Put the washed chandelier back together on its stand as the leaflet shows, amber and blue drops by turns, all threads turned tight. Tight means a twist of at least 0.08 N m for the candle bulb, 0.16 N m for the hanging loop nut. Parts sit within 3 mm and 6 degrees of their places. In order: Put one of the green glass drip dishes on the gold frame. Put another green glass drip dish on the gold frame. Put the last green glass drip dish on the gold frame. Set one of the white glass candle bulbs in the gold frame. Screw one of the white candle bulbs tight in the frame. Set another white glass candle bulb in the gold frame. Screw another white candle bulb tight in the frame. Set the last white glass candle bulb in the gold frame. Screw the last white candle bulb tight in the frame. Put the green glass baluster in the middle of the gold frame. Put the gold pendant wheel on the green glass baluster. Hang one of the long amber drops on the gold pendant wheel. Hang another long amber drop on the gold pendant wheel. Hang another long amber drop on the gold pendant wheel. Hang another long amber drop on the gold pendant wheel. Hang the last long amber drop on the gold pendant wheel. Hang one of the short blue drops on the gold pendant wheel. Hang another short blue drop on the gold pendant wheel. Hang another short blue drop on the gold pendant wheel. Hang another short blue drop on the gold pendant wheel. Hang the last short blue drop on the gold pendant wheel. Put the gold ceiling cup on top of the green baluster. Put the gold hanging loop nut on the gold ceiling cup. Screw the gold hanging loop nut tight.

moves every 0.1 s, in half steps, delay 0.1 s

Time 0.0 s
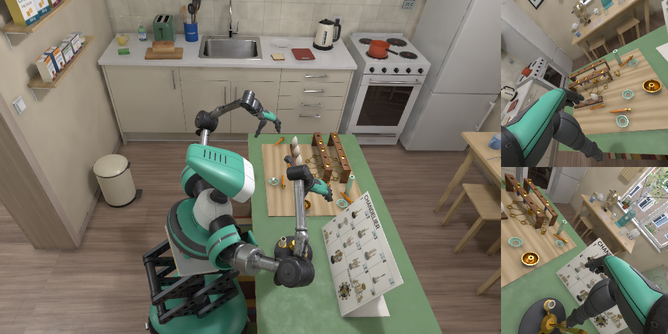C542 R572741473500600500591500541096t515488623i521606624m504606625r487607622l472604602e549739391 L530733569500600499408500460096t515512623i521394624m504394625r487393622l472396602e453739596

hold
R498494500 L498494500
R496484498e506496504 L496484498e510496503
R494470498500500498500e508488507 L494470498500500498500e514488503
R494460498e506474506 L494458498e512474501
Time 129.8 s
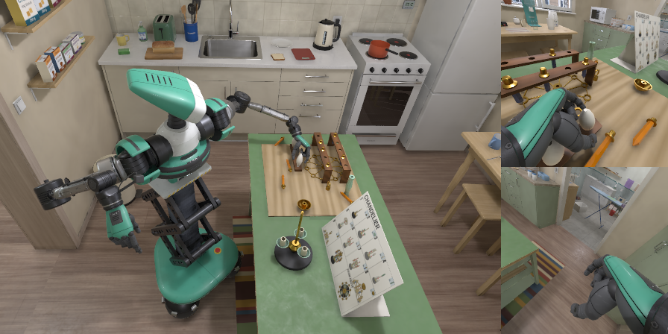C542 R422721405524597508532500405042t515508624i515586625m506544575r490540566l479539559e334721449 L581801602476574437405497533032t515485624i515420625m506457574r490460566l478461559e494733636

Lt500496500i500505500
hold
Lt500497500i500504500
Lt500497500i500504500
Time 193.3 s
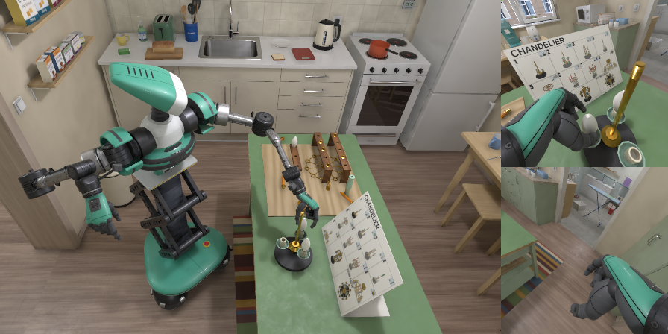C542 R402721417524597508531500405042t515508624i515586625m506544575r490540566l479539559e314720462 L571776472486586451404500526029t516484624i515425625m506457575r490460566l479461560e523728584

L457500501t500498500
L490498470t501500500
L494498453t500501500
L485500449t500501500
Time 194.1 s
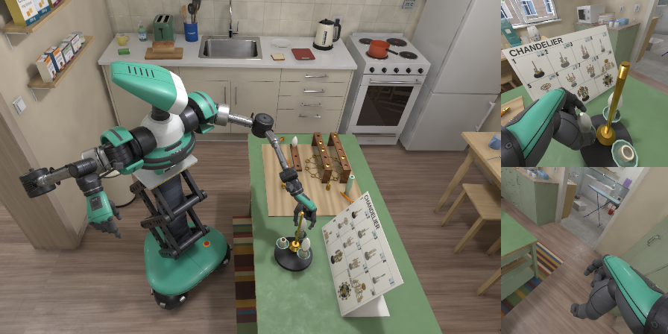C542 R402721418524597508531500405042t515508624i515586625m506544575r490540566l479539559e314721462 L570776465486586451404499527027t515483624i515426626m506457574r490460566l479461560e523728575

L506502541
L514498548t498498500
L485496546
L449498534t498495500
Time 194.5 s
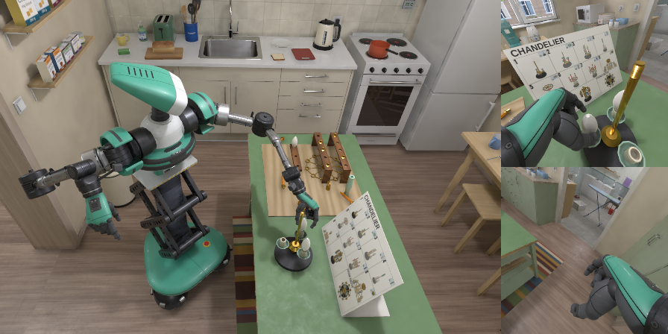C542 R402722417524597508531500405042t515508624i515586625m506544575r490540566l479539559e314721462 L571777470486586451404500527030t516485625i515425626m506457575r490460566l479461560e523728581

L455502500t500498500
L490500470t500500499
L494500453t500501500
L485500449i501504500e501500453
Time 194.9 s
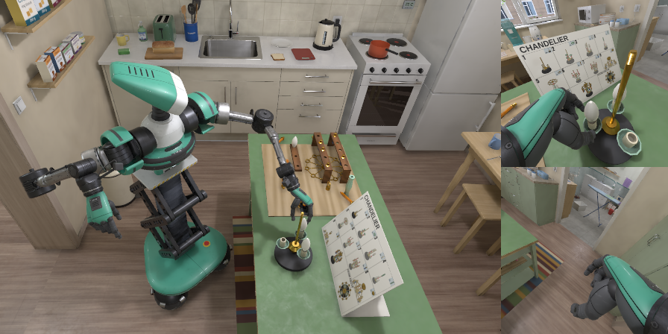C542 R402721418524597508531500405042t515508624i515586625m506544575r490540566l479539559e314721462 L566776472487586451403500526027t515481624i514421626m506457575r490460566l479461560e523729583

L515500454e500496451
L551498466i501507499e499492446
L537500486e499498474
L507502515i500499500
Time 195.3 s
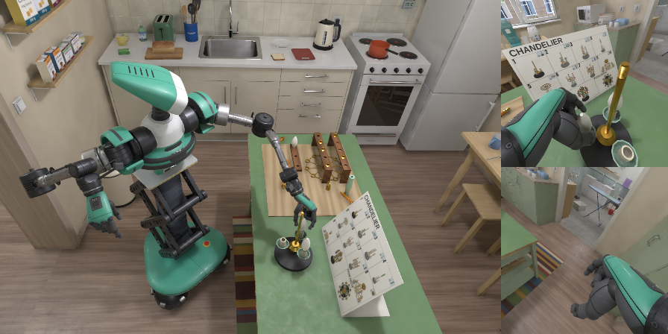C542 R402721418524597508531500405042t515508624i515586625m506544575r490540566l479539559e314721462 L570776465486586451404499527027t515483625i515426625m506457574r490460566l479461560e523728575

L506502541
L519500546t499498499
L522498532t498496499
L512498513t498494499
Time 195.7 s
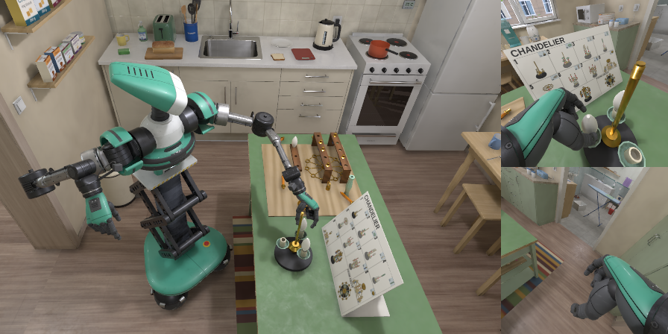C542 R402721417524597508531500405042t515508624i515586625m506544575r490540566l479539559e314720462 L572776471486586451404500526030t516485625i515425625m506457575r490460566l479461560e523728582

L503500499t499495500
hold
hold
hold
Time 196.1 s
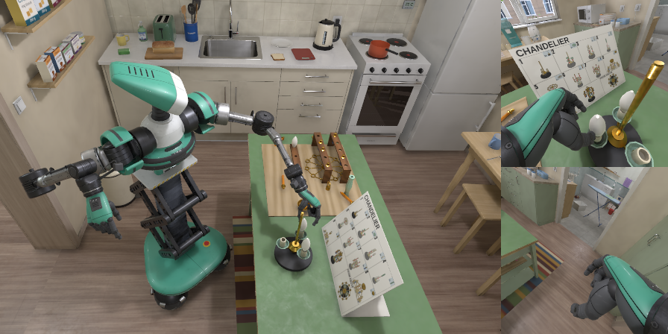C542 R402721417524597508531500405042t515508624i515586625m506544575r490540566l479539559e314720462 L573776472486586451404500526027t513482624i515425625m506457575r490460566l479461560e523728582

Lt502497500
hold
hold
L463500512t502497500
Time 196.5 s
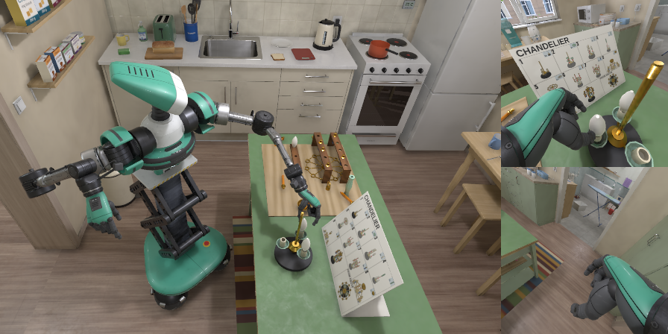C542 R402721417524597508531500405042t515508624i515586625m506544575r490540566l479539559e314720462 L573776472486586451404499527026t514482624i515425625m506457575r490460566l479461560e523728582

L435500520
L452500503t502500500
L488498474t500502500
L494500455i500503500
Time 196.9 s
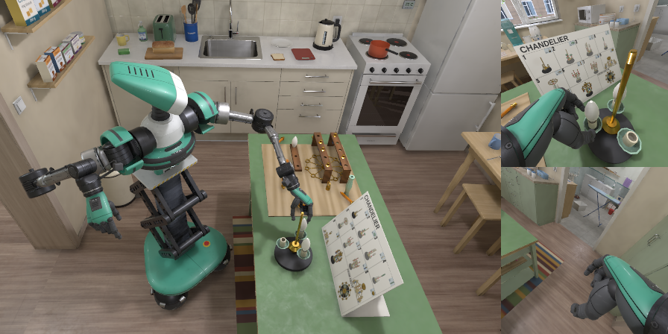C542 R402721418524597508531500405042t515508624i515586625m506544575r490540566l479539559e314720462 L565776473487586451403500526026t516480624i514422625m506457575r490460566l479461560e523729585

L485500449t499502500
L515500454i501506500e500496451
L551500466i501507500
L537498486
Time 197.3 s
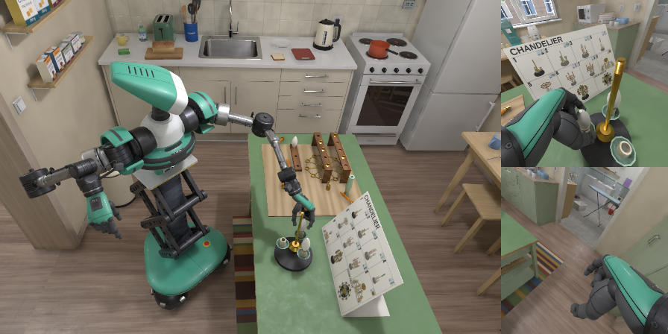C542 R402721418524597508531500405042t515508624i515586625m506544575r490540566l479539559e314720462 L569776466486586451403500526026t515482624i515425626m506457573r490460566l479461560e523728576

L506504517i500500499
L506500541i500499500
L514498548
L483498545t498497499
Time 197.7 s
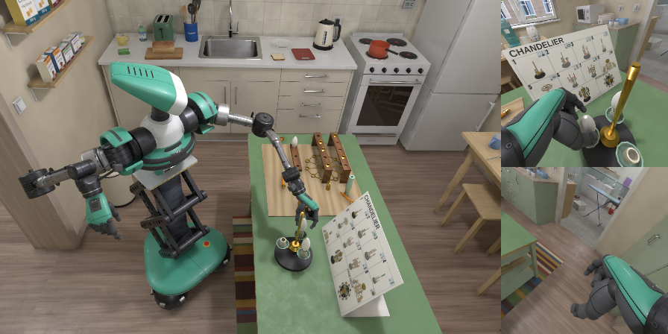C542 R402722417524597508531500405042t515508624i515586625m506544575r490540566l479539559e314720462 L571776470486586451404500526029t516485625i515425625m506457575r490460566l479461560e523728581

L447500533
L455502500
L490500470
L494502453t500501501e504498456
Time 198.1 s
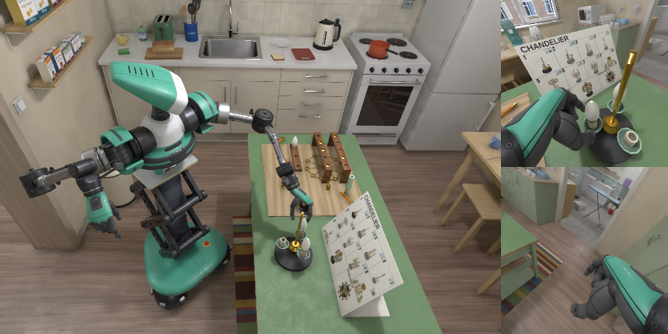C542 R402721418524597508531500405042t515508624i515586625m506544575r490540566l479539559e314720462 L565776473487586451403500526027t515481624i514422626m506457575r490460566l479461560e523729585

L485502449
L515502454i501506499
L551498466
L537498486
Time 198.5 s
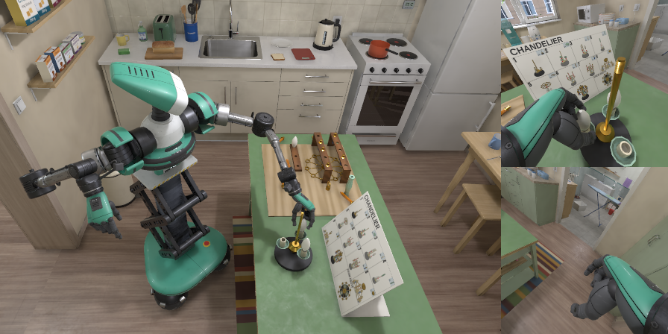C542 R402721418524597508531500405042t515508624i515586625m506544575r490540566l479539559e314721462 L569776466486586451403500526026t515482625i515426625m506457573r490460566l479461560e523729576

L506502517i500499500
L506500541
L520498544t499498499
L521498529
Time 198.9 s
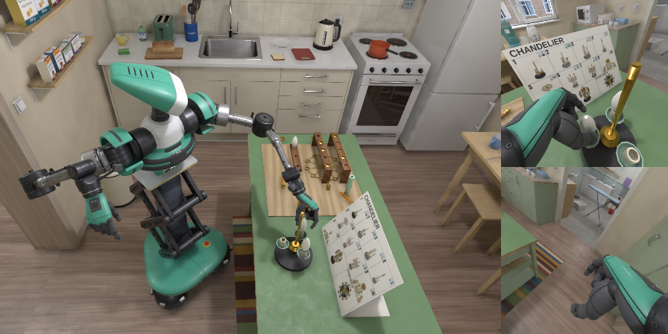C542 R402721417524597508531500405042t515508624i515586625m506544575r490540566l479539559e314721462 L571776470486586451404500526030t516486625i515425625m506457575r490460566l479461560e523729581

L512500513t499495499
Lt500496499
Lt500497500
hold
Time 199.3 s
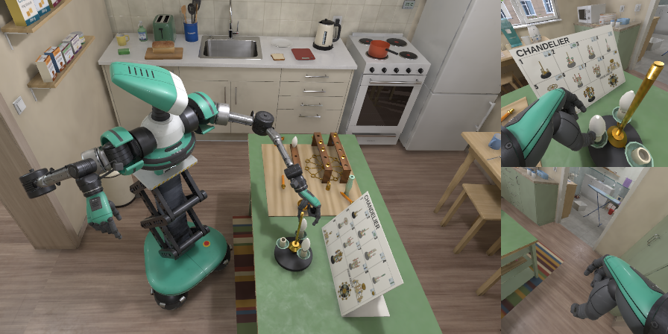C542 R402721417524597508531500405042t515508624i515586625m506544575r490540566l479539559e314721462 L573776472486586451404499526027t514483624i515425625m506457575r490460566l479461560e523729582

Lt500497500
Lt501497500
hold
Lt501497500
L481500505
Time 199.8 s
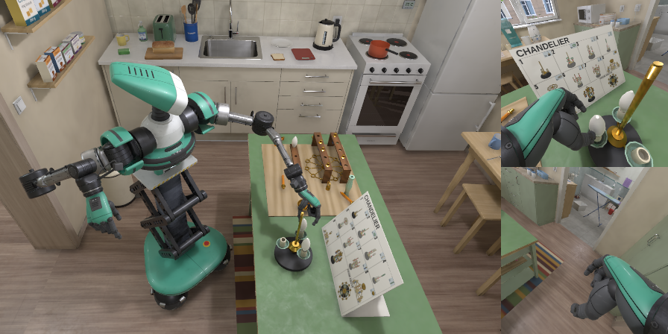C542 R402721417524597508531500405042t515508624i515586625m506544575r490540566l479539559e314721462 L573776472486586451404500526027t514482624i515425625m506457575r490460566l479461560e523728582

L445502520e498494538
L442502512t501499500
L475498488t500502500
L495500462
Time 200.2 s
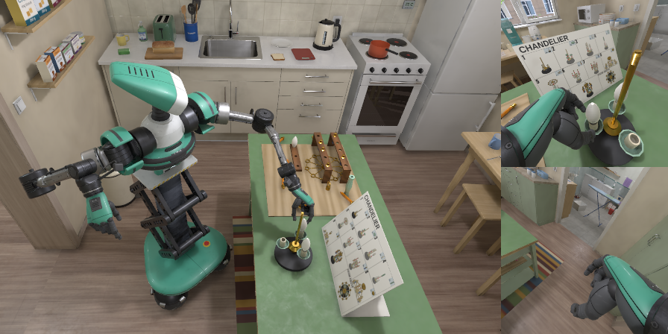C542 R402721417524597508531500405042t515508624i515586625m506544575r490540566l479539559e314720462 L565776474487586451403500526025t515480624i515423625m506457575r490460566l479461560e523728586

L487500450
L498500450i501504500
L537500459i501507500
L546496475
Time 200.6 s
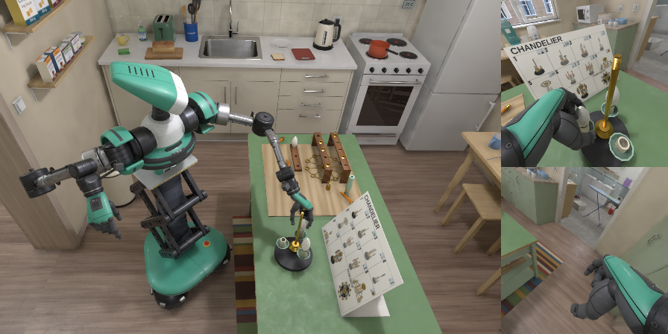C542 R402721417524597508531500405042t515508624i515586625m506544575r490540566l479539559e314720462 L566777467487586451403499525026t515481624i515424625m506457572r490460566l479461560e523729578

L519500501i500501500
L505502532i500499500
L513500545
L522498538e503490527
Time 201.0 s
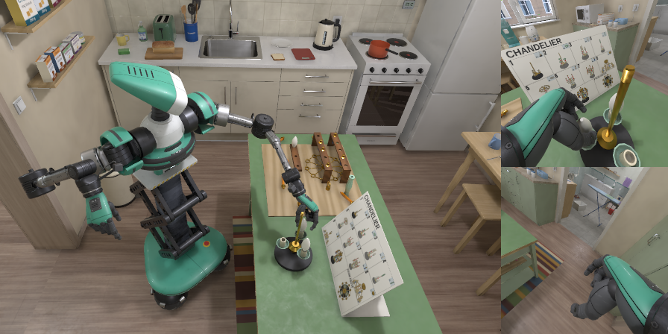C542 R402722417524597508531500405042t515508624i515586625m506544575r490540566l479539559e314720462 L570777467486586451404499527027t516483624i515426625m506457575r490460566l479461560e523729578

L517498522t498496500
hold
Lt500497500
hold
